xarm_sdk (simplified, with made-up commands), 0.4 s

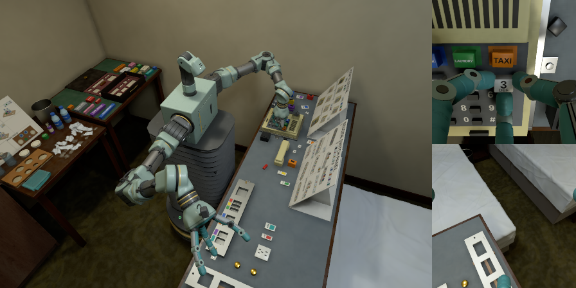R 484 -683 437, 76 -43 -49, -64 -63 -44, 142, tips 0 -82 147, 71 41 147, -71 41 147. L 421 304 47, 0 1 -100, 49 -87 -1, 14, tips 0 17 147, 16 -9 146, -9 -5 143. Base. Camera 640 -960 1182, -32 62 -71, 91 41 -6
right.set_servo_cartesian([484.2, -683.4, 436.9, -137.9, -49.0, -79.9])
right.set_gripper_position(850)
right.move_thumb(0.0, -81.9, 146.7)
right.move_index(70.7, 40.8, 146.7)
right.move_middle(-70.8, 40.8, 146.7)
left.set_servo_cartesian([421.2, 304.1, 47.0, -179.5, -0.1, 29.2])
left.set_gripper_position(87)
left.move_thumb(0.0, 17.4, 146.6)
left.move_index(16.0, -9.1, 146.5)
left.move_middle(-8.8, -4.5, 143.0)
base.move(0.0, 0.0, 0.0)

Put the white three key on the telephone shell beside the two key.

right.set_servo_cartesian([484.6, -683.2, 436.8, -138.0, -49.1, -79.8])
right.move_thumb(0.0, -81.8, 146.7)
right.move_middle(-70.7, 40.8, 146.8)
left.set_servo_cartesian([421.5, 304.3, 46.0, -179.6, 0.0, 29.2])
left.set_gripper_position(97)
left.move_thumb(0.0, 19.5, 146.7)
left.move_index(17.0, -10.1, 146.5)
left.move_middle(-10.0, -5.4, 143.0)
base.move(0.0, -0.1, 0.0)
